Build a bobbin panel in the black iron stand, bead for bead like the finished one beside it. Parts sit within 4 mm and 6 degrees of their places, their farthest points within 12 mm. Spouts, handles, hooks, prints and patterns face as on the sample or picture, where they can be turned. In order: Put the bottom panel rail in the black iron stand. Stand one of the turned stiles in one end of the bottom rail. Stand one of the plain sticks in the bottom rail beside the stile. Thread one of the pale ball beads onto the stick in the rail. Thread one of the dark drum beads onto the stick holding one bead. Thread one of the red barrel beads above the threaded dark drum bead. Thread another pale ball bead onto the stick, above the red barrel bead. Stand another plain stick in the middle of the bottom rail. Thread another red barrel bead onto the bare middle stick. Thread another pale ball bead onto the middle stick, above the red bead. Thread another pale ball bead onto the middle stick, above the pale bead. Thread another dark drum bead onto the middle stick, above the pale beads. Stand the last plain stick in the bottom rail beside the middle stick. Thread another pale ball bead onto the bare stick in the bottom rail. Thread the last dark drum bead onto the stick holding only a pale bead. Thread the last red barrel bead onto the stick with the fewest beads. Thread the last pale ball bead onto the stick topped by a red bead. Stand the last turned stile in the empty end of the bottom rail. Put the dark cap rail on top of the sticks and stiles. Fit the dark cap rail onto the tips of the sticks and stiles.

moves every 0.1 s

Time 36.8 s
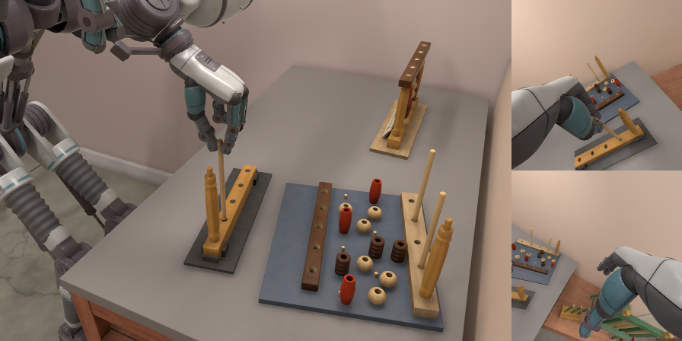C535 R451529357500600500589500454119t521486652i530630654m506630655e349554342 L484602420504600496403505526000t521455653i524431655m509444579e510543530

L500506500
L500504500
hold
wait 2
L500502500t504478492i504523490
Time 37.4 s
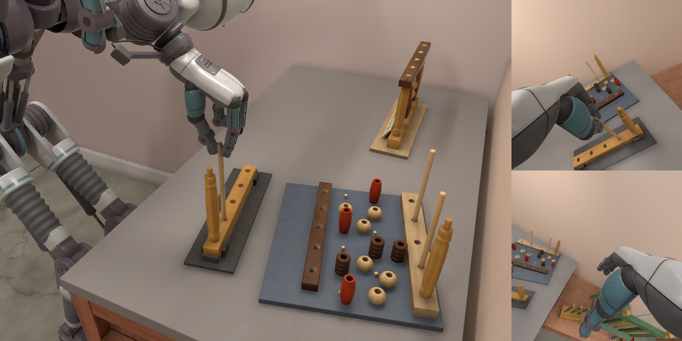C535 R451529357500600500589500454119t521486652i530630654m506630655e349554342 L483604420504600495403505526000t521455653i524431655m509444579e511544530

L500503500t504479492i504521491
L500502500t501493498i501507498
L500500500t500501500i500499500
Lt500501500
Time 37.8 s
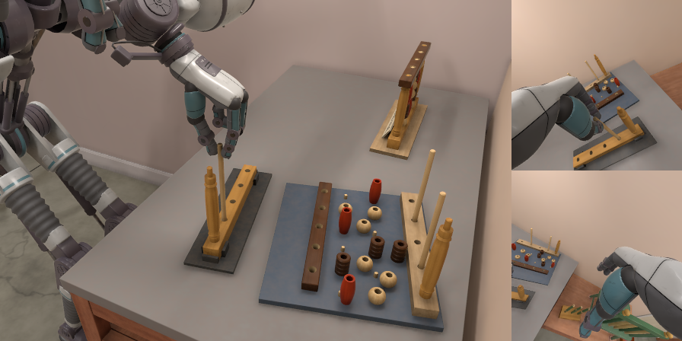C535 R451529357500600500589500454119t521486652i530630654m506630655e349554342 L483605420504600496403505526000t521457653i525430655m509444579e511544530

L500499500t500501500i500499500
L500496500t500501500
L500491500t500503500i499497500e498492500
L499483501t501507500i499491499m500501503e497487501
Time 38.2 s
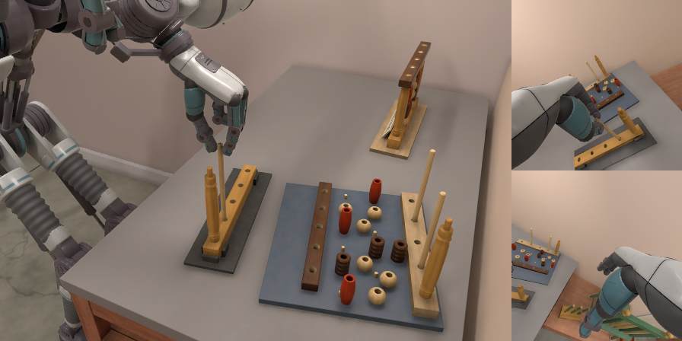C535 R451530357500600500589500454119t521486652i530630654m506630655e349554342 L483603420504600496403505526001t521458653i524429655m509444579e510543530

L496478501t501507500m500501504
L490482503t500504500i499494500m500501509
L485490505t500500501m500500506
L487499504500500499500t500499500m500499505
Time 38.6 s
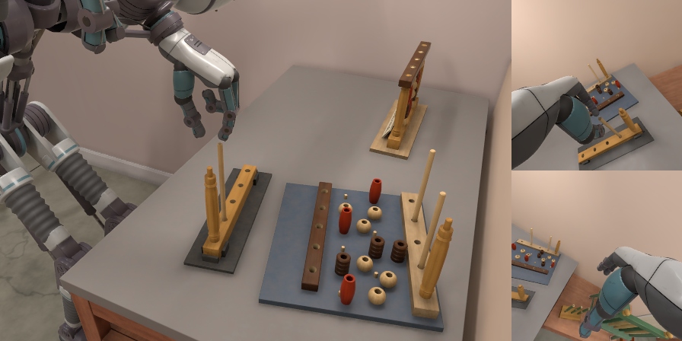C535 R451529357500600500589500454119t521486652i530630654m506630655e349554342 L479596421504600495403505526011t521464653i523420655m509445587e510539530

L492506502m500500503
L497511501m500500503
L499512501m500500503
L500512500
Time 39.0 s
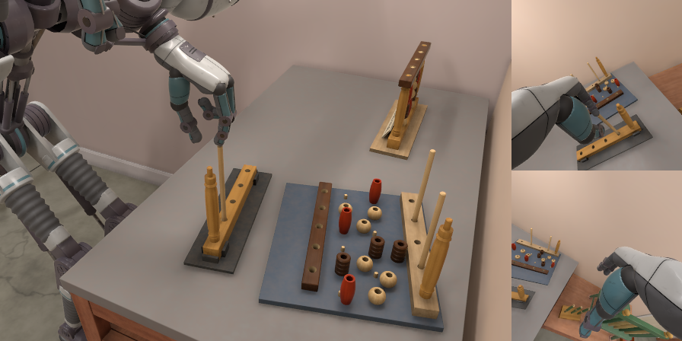C535 R451529357500600500589500454119t521486652i530630654m506630655e349554342 L478600421505600495403506525010t521463653i523420655m509445591e510540529

L500513500m500500502e501504499
L500512500
L500511500
L500511500
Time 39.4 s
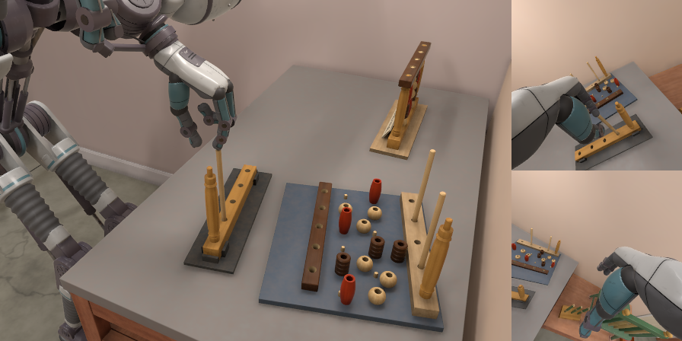C535 R450529357500600500589500454119t521486652i530630654m506630655e348553342 L477601421506600494404507525009t521463653i523422654m509445593e510541528

L501511500
hold
Li499496501
Li499496502
Li499495502
Li499494502
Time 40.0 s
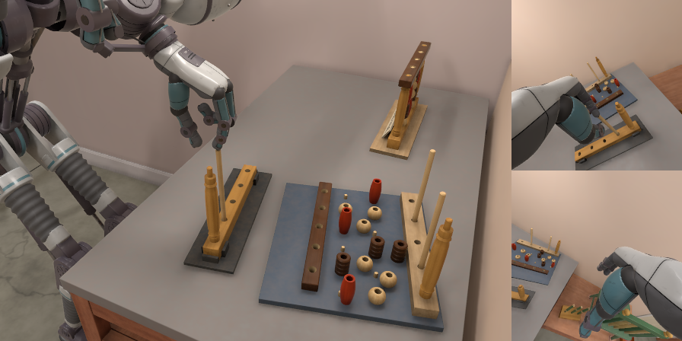C535 R450529357500600500589500454119t521486652i530630654m506630655e348553342 L477601421507600494404508525009t521463653i524423654m509445593e510541528

L501507500
L501502500
L502492500
L503481500
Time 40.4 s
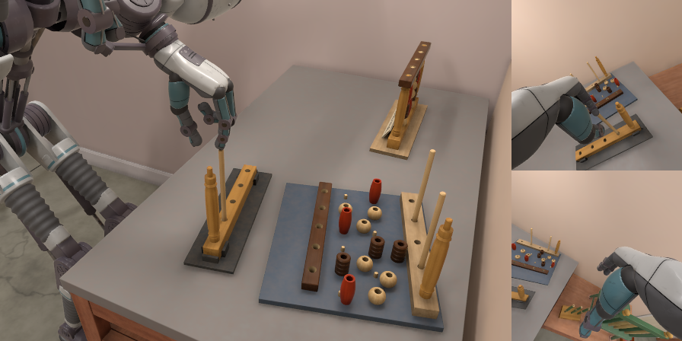C535 R451530357500600500589500454119t521486652i530630654m506630655e348553342 L477601422506600495404507526011t521463653i523418656m509445593e510541529

L509477502i500501499e499487510
L517483504500501501500i500502499
L529494507498502502500i500502499
L540504508497503503500
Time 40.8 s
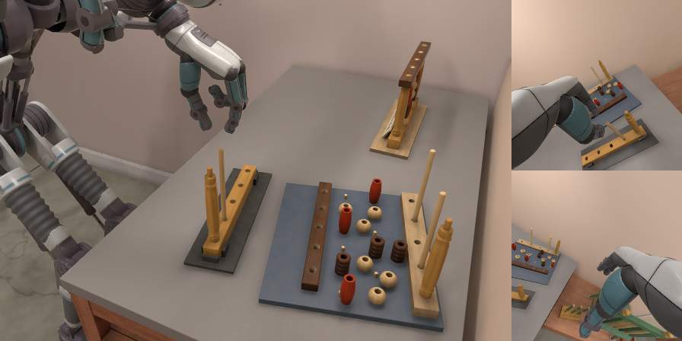C535 R450529357500600500589500454119t521486652i530630654m506630655e349554342 L484593423504600494404505527010t521463653i523420655m509445593e510538535

L548514510496505503500i500501500e510519543
L551518511495506503500t500503500i500498500e509522547
L551520512494507503500t500507500i499494500e507526547
L551521512494507503500t500508500i499492500e506529546
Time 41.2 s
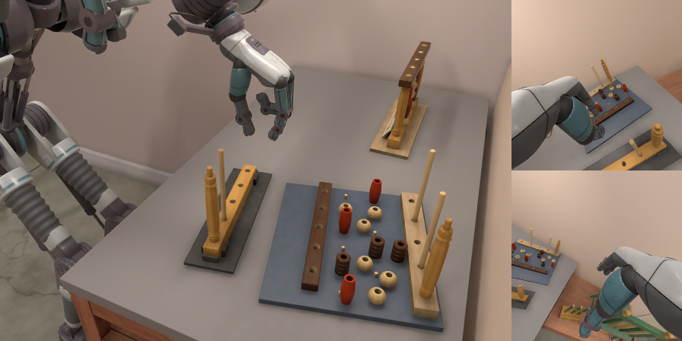C535 R451530357500600500589500454119t521486652i530630654m506630655e349554342 L504600427499599489406503534014t521466653i523418655m509445593e514547553

L551523511493508504500e503529546
L551523510493508504500e501528542
L551524511493508504500e499527537
L550524510493508504500e498525533
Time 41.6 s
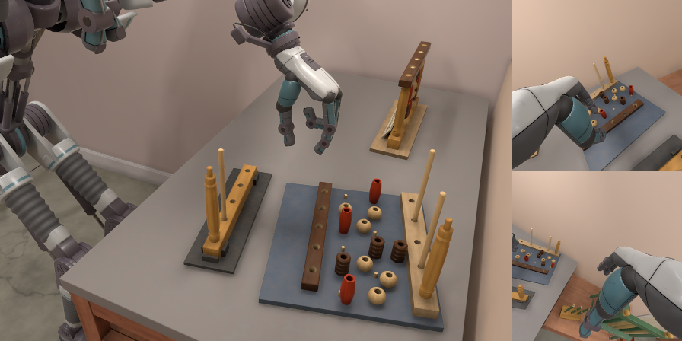C535 R451529357500600500589500454119t521486652i530630654m506630655e349554342 L525609431491598482411500545022t521472653i522412655m509445593e515558569

L550525510492508504500e497523529
L550526509493508503500
L550526509493507503500
L548529508494507503500
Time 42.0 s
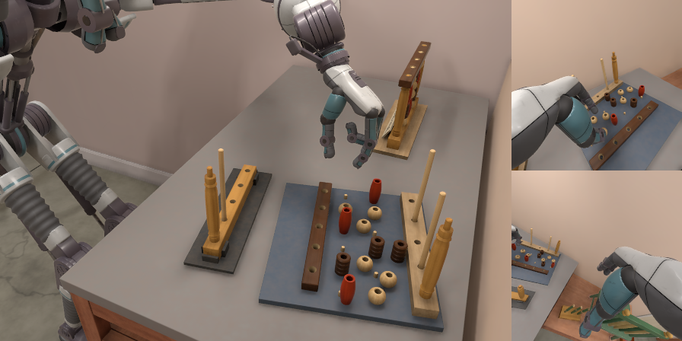C535 R451529357500600500589500454119t521486652i530630654m506630655e348553342 L545619435484595475416500555022t521472653i522412655m509445593e514568578

L544532506494506503500
L538534503495505503500e500520497
L526534500496503502500e500517495
L514530497
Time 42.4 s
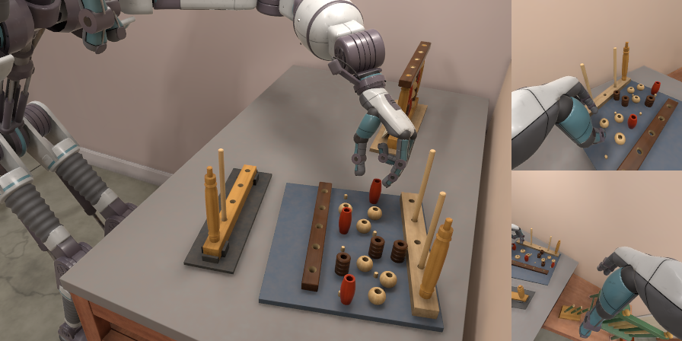C535 R451530357500600500589500454119t521486652i530630654m506630655e349554342 L561633437477593470421500561022t521472653i522412655m509445593e513576578

L504523496
L500514496
hold
L499502499
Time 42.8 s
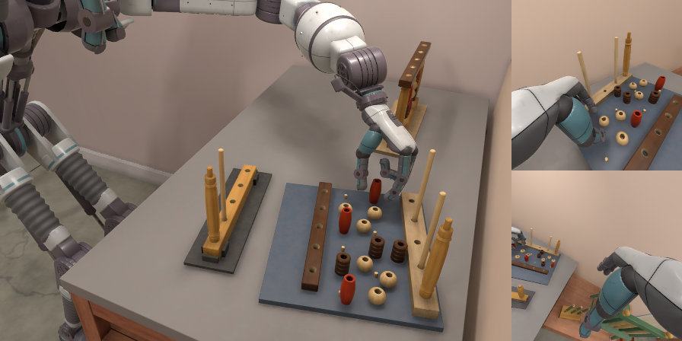C535 R451529357500600500589500454119t521486652i530630654m506630655e348553342 L562639435477593470421501561022t521472653i522412655m509445593e513580576

hold
hold
hold
L501501498
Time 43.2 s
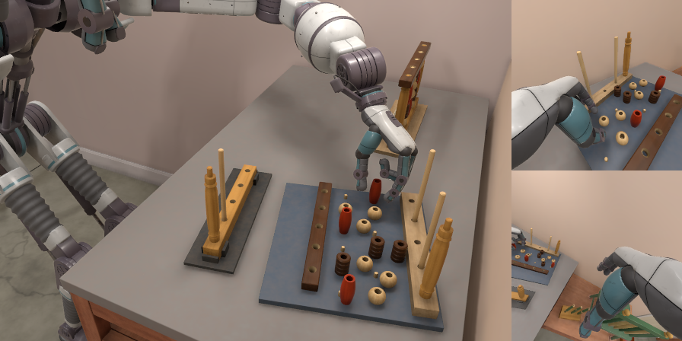C535 R451529357500600500589500454119t521486652i530630654m506630655e348553342 L562640435478593470421501561022t521472653i522412655m509445593e513580576

L502504495500501500500
L502510491
L502515489
L500518491
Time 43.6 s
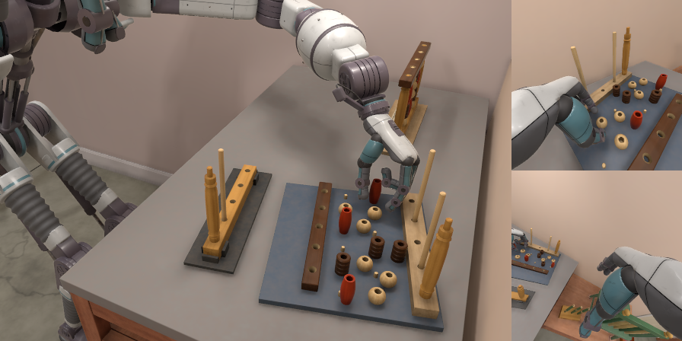C535 R451530357500600500589500454119t521486652i530630654m506630655e348553342 L562644432477593470421501562022t521472653i522412655m509445593e514582573

L498517493t500499500i500502500
L497513496500500499500t500495500i500505500e501503494
L497509498
L499504499i501505500
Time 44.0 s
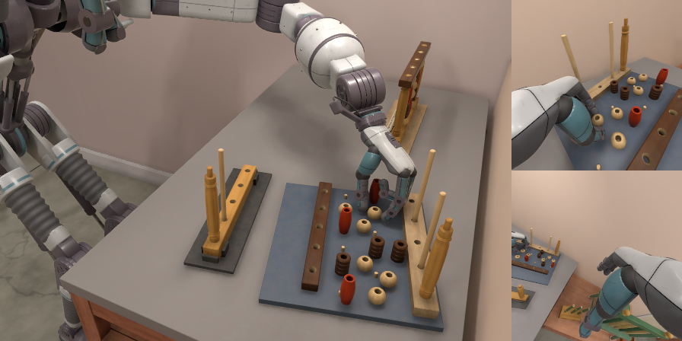C535 R451530357500600500589500454119t521486652i530630654m506630655e349554342 L561649430478593470421501562016t521467653i523416655m509445593e514584571

Lt500497500i501505500
Lt500497500i501505500
Lt500497500i500501500
Lt501500500i500502499
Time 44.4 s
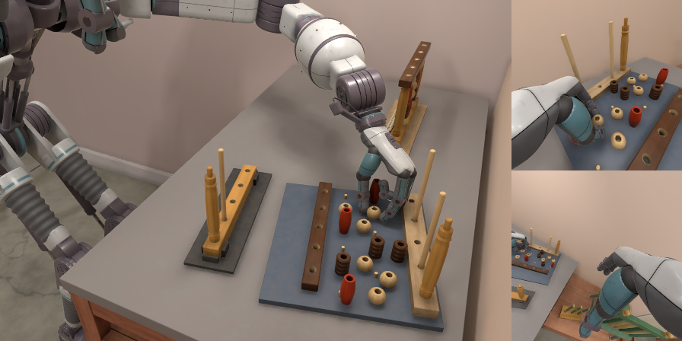C535 R451529357500600500589500454119t521486652i530630654m506630655e349553342 L561649430478593470421501562013t521466653i523419655m509445593e514584570

L500496500t500497499i500506498m500501498
L499489500t500493499i501509498m500501496
L497478501t500492498i501509498
L494469501500499500500t501491498m500500496
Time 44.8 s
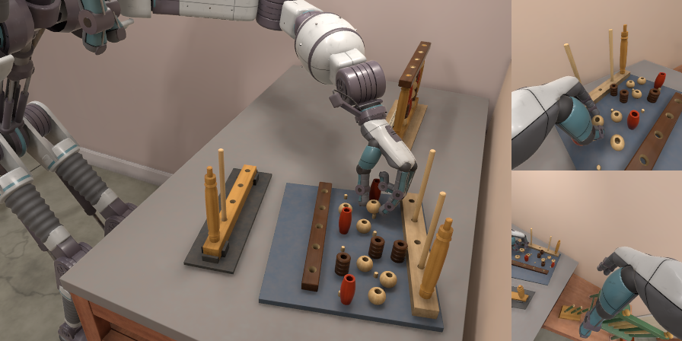C535 R451530357500600500589500454119t521486652i530630654m506630655e349554342 L561643430478593470421501561011t521465653i523421654m509446589e514582571

L484460502500498500500i501508498m500500496e501479509
L472458503501496501500m500500496e500475513
L461459504501494500500m500500496
L455463505500493500500
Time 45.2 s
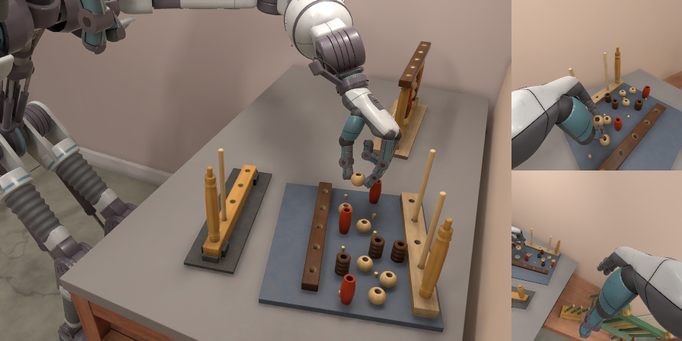C535 R451529357500600501589500454119t521486652i530630654m506630655e349554342 L548626431480593469417501556011t521465653i523421654m509446584e514574576

L451467505500492501500m500500496
L451469505501492501500e499483507
L449470504501492501500m500499497e500482503
Re499499500 L448470504501491500500e500482499
